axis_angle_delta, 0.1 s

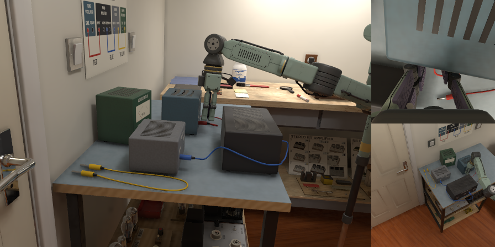R 881 -109 75, 9 7 -99, -20 -97 -9, 28. Base. Camera 1240 902 386, -25 -92 -31, -97 25 4

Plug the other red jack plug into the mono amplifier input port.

position: 0.0 0.3 0.4; rotation: -0.04 0.01 1.00 11.5
base: 0.0 0.0 0.0
